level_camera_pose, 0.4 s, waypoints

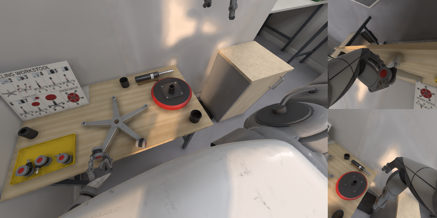R 188 164 517, 0 100 0, -42 0 91, 104, tips 9 -10 133, 26 112 135, 7 113 135, -11 43 72. L -331 647 125, -42 -1 91, -64 -71 -30, 41, tips 14 -22 134, 25 -79 135, 7 -78 135, -11 -46 60. Base. Head -25 57. Camera 1413, 0 84 54, 100 0 0
R547541379500600500458500591104t500500500i500500500m500500500r500500500 L417662281458499591436429470041t500500500i500500500m500500500r500500500 B500500500 E500500

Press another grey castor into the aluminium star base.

Rr499500500 L417668281457500591436429470026t506445473i496533489m498528488
